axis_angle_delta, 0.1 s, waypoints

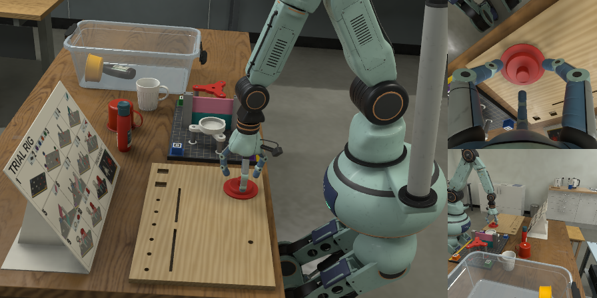R 296 54 54, 0 1 -100, 87 50 0, 75, tips 0 -45 147, 40 23 147, -40 23 147. Base. Camera 416 1236 862, -5 -85 -52, -100 0 8

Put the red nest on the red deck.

position: 0.0 0.0 -0.6; rotation: 0.06 0.05 -1.00 0.5; gripper: 4.8; thumb: 0.0 1.5 0.0; index: -1.4 -0.8 0.0; middle: 1.4 -0.7 0.0
base: 0.1 0.0 0.0
